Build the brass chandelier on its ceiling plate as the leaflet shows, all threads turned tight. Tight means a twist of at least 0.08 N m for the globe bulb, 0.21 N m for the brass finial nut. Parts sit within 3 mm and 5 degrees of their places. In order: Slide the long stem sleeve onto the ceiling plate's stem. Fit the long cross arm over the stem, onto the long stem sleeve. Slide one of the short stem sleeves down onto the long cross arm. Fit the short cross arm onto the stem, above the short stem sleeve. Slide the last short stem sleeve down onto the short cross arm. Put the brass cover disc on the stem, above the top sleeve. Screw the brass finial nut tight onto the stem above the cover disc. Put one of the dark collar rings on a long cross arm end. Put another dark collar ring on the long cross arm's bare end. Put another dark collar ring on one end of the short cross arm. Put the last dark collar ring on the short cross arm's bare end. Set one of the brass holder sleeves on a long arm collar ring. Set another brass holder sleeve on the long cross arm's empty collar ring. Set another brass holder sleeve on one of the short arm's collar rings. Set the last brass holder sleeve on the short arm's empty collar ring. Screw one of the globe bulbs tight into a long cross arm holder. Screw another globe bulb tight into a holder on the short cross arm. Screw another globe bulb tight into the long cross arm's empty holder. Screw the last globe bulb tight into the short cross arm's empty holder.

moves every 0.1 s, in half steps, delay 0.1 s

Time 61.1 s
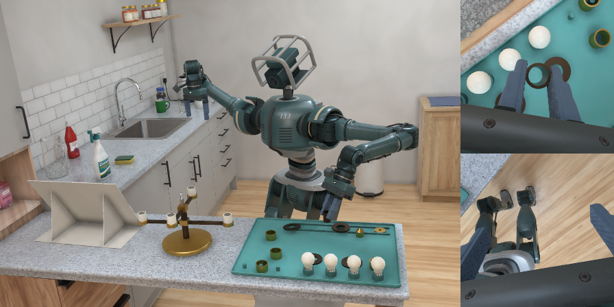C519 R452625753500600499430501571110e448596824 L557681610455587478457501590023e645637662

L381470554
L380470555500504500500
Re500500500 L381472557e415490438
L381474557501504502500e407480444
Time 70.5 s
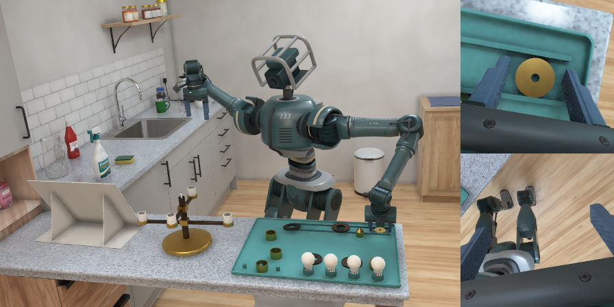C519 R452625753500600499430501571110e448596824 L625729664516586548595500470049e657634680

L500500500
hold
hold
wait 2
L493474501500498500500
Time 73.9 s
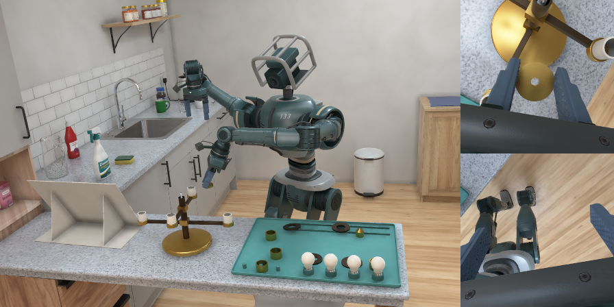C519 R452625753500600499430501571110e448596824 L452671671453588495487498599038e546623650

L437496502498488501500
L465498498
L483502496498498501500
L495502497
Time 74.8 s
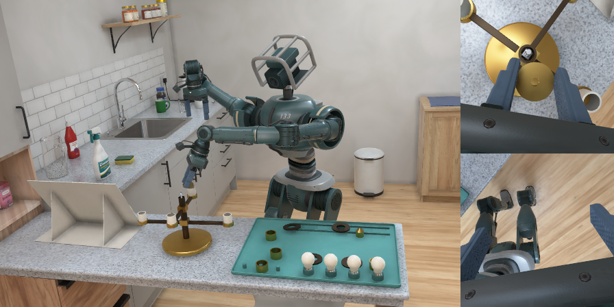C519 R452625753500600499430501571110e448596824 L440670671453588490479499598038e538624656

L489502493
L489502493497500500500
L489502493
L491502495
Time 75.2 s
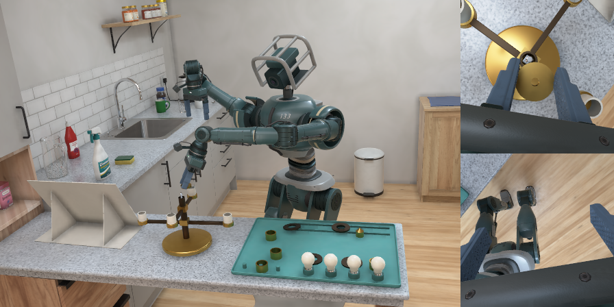C519 R452625753500600499430501571110e448596824 L438671670453588490479500598038e536624658

L491502495
L491502495
L489502493
L491502495497500500500
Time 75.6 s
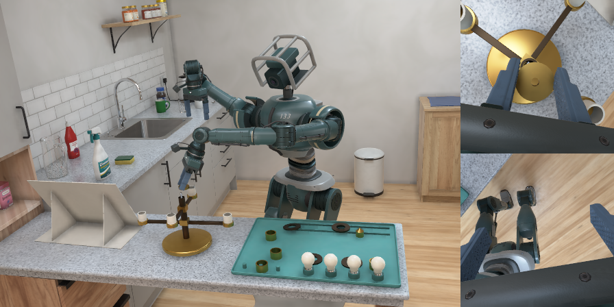C519 R452625753500600499430501571110e448596824 L436671668453588489479500598038e535625659

L491502495
L491502495
L489502493
L493504495
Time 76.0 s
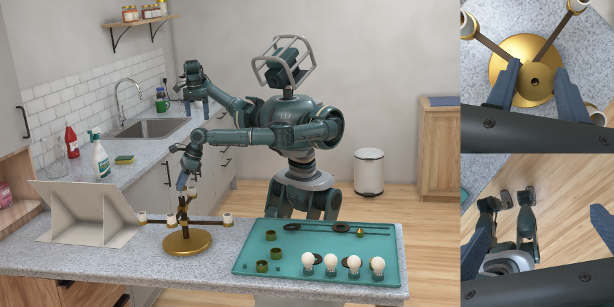C519 R452625753500600499430501571110e448596824 L434672667453588488479502598038e533626661

L495508497
L499510498
L500510500
L500508500
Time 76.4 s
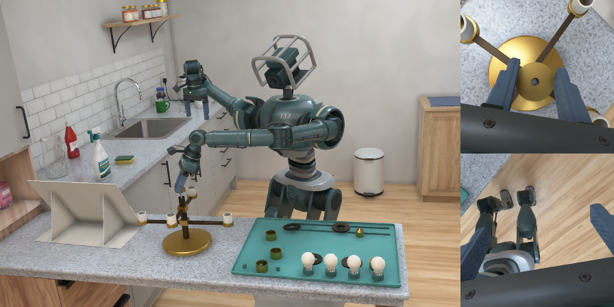C519 R452625753500600499430501571110e448596824 L433673667453588488479502598038e533627661

L500506500
L500506500
L500508500
L500512500
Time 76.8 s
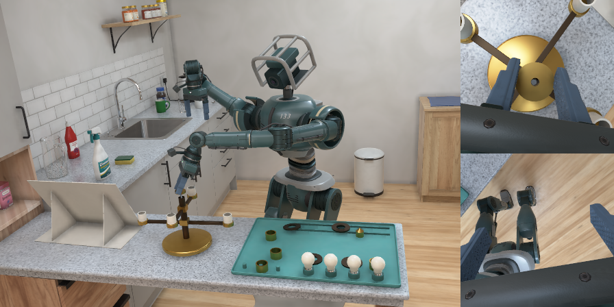C519 R452625753500600499430501571110e448596824 L433675667453588488479502598038e532627661

L498512501
L500512500
L500512500
L500512500
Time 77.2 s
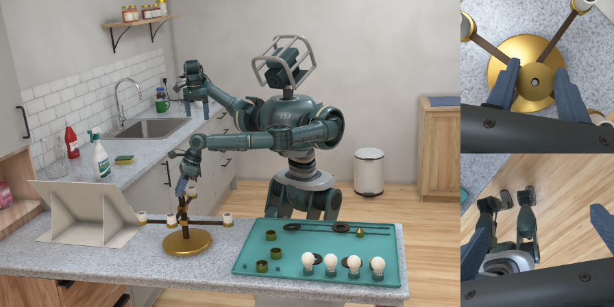C519 R452625753500600499430501571110e448596824 L433677667453588488479502598038e532629660

L500510500
L500508500
hold
hold
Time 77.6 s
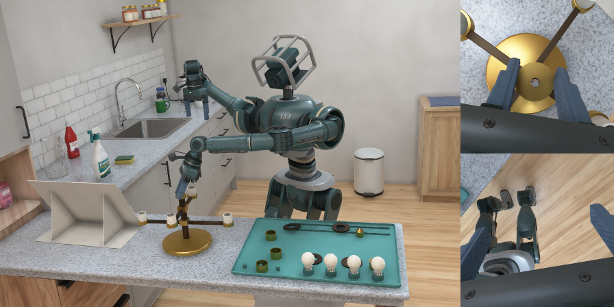C519 R452625753500600499430501571110e448596824 L433679667453588488479502598038e532629660

L500502500500500500518
hold
hold
hold
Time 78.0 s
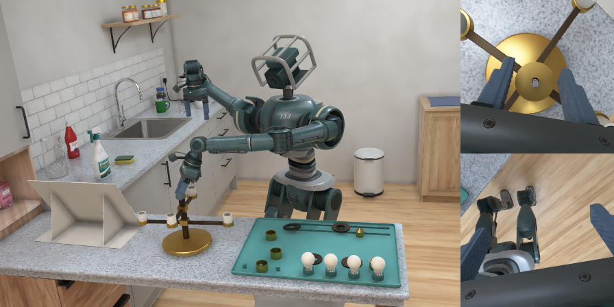C519 R452625753500600499430501571110e448596824 L433680667453588488479502598056e532629660

L502496499
L514478499500498500500
L535460495502498499500
L570462478503494497500
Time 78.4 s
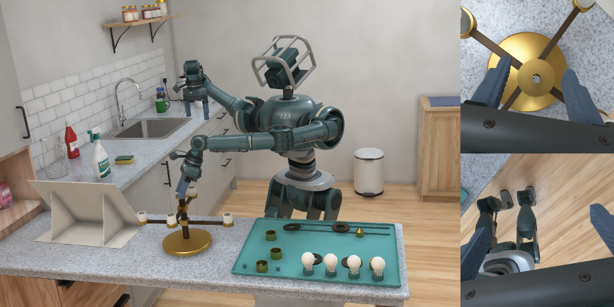C519 R452625753500600499430501571110e448596824 L436675666453588488478502598056e535627658

L602478463506490495500
L622498459509486492500
L630514463512482493492
L632524469512480493500
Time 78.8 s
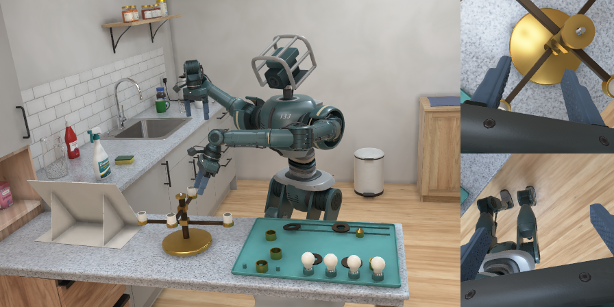C519 R452625753500600499430501571110e448596824 L460674659458590489468497595051e555625645

L632530472512480490500e610502461
L633534476512478490500
L633536479514476489500
L633540482513476487500
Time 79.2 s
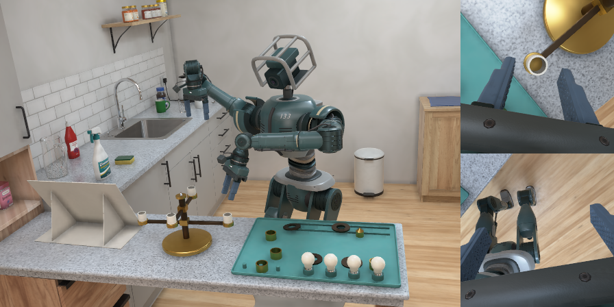C519 R452625753501600499430501571110e448596824 L487680654464593491454491588048e579626638

L633542482513474487500
L632542485513472487500
L632542487513472487500
L633544489511472485500
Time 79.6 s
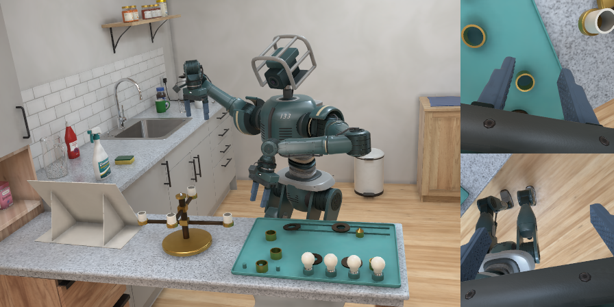C519 R452625753501600499430501571110e448596824 L515688651474596493437488577048e603631639

L632544490510472487500
L633544492510472487500
L633544495510474487500
L632546497508474488500
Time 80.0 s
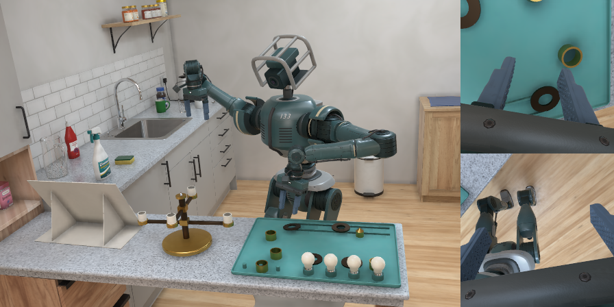C519 R452625753500600499430501571110e448596824 L543697649483598496422489561048e627637648

L631544501505474488500
L630544504505474488500
L628542508505476488500e589514595
L629542513505478488500e582514603
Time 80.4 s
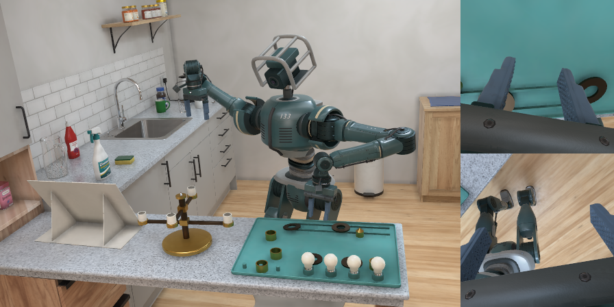C519 R452625753501600499430501571110e448596824 L570707650492600498411494545048e647640665

L628542517505480491500
L624540522504482492500
L614536528501486492500
L586526525501490494500e529492585
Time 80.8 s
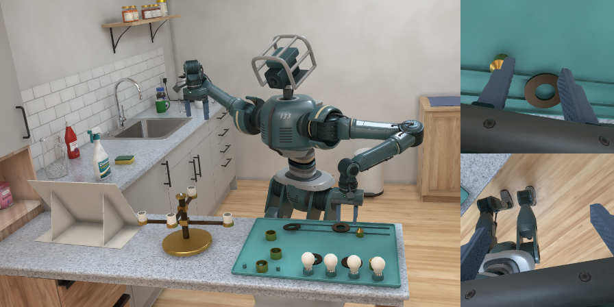C519 R452625753500600499430501571110e448596824 L596715655498600500406498533048e661639689

L556516518502492496500
L529508507500496497500
L514506504
L504502502
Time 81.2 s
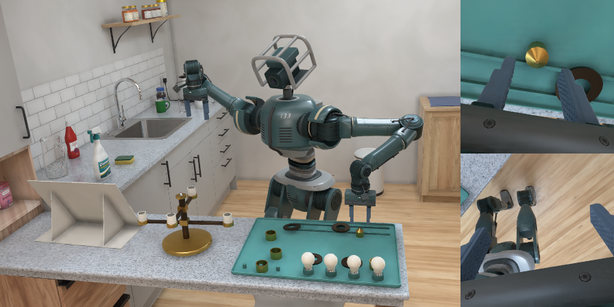C519 R452625753500600499430501571110e448596824 L604717657499600500405500530048e663638697

hold
hold
hold
L499522498
L496542498
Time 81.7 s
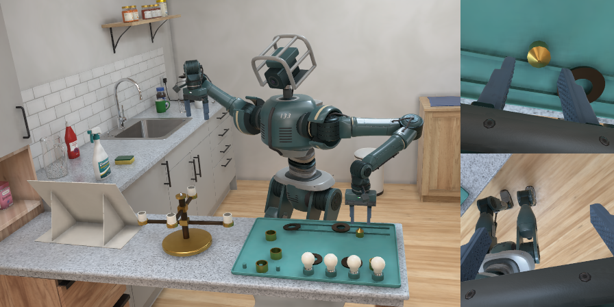C519 R452625753500600499430501571110e448596824 L604719657500600500405500530048e663638696

L497550497
Re501500502 L499546498e492510475
L500534500e494508484
L500520500e495508491
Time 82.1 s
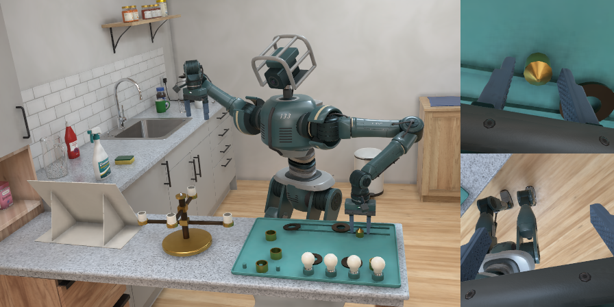C519 R452625753500600499430501571110e448596824 L604728657500600500405500530048e661639691

L500508500
L499502498
hold
L500500500500500500471
hold
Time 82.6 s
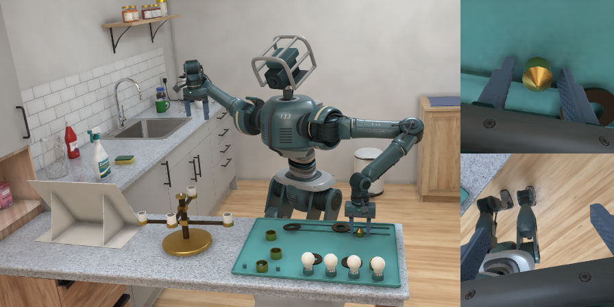C519 R452625753500600499430501571110e448596824 L604730657500600500405500530048e661640691

hold
hold
hold
hold
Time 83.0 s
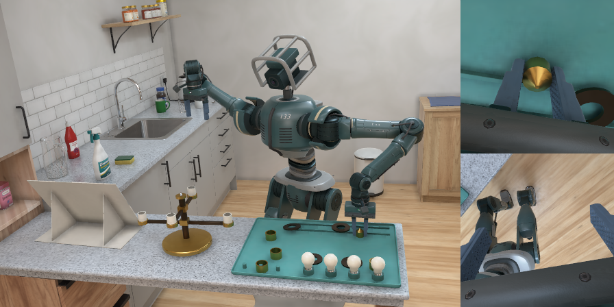C519 R452625753500600499430501571110e448596824 L604729657500600500405500530029e661640691

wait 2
L488476502500496500500
L472450500500494500500
L438432500500488497500
L405426501502480499500
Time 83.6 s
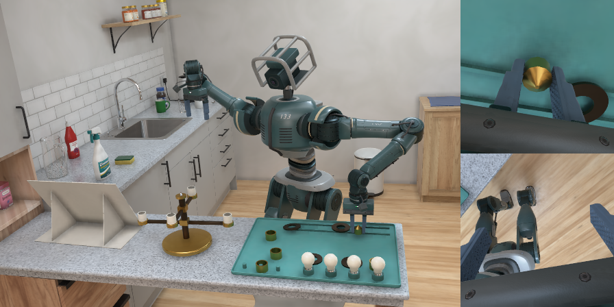C519 R452625753500600499430501571110e448596824 L600723657500600500404500527029e660640688

L386426500500474500500
L382430501500470500500
L380432503500468500500
L378434502500466500500
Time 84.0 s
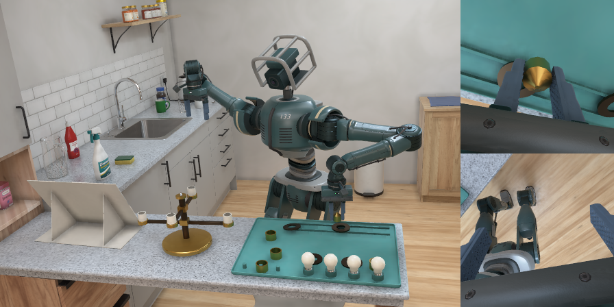C519 R452625753500600499430501571110e448596824 L576707657500600500400500508029e647640664

L376436501500462500500
L376436501500460500500e371456409
L376438501500458500500
L376440501500458500500
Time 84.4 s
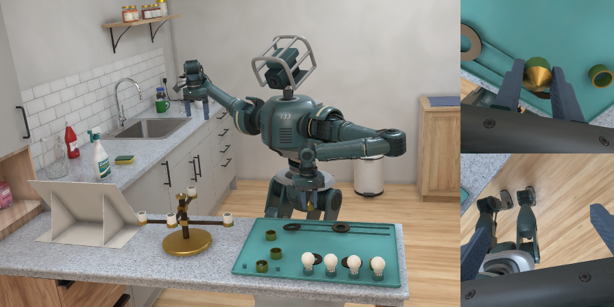C519 R452625753500600499430501571110e448596824 L550694657501600499402501481029e620632644

L373444503501458502500
L372442502501458502500
L372444502500460500500
L372446502498462501500e375458502
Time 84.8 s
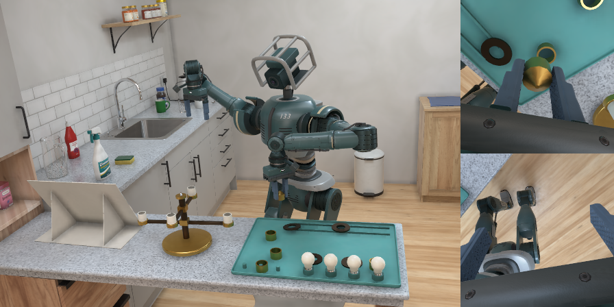C519 R452625753500600499430501571110e448596824 L524682657501600500413501452029e592624638

L372450502498462501500e379460514
L371452500498462501500
L369456501500466500500
L368458500500470503500
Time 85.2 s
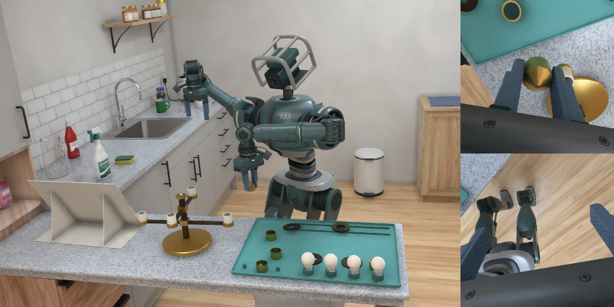C519 R452625753500600499430501571110e448596824 L496671657501600500429501429029e565616643

L371466500500472503500
L378474499498476501500
L401484499498484501500
L431492497498490501500
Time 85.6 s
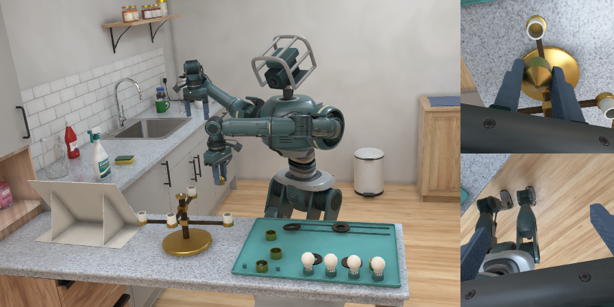C519 R452625753500600499430501571110e448596824 L470664658501600501444501417029e542615656

L465498495
hold
hold
hold
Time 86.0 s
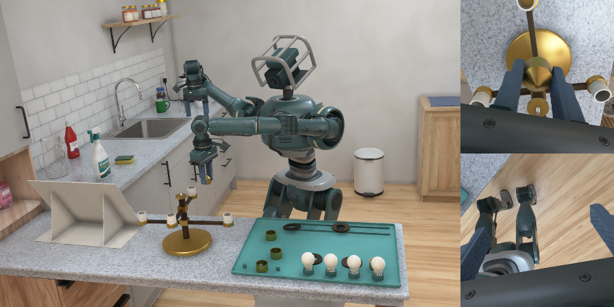C519 R452625753500600499430501571110e448596824 L463664657501600500446500416029e538616659

hold
hold
B501498500
B504493500
B507486500
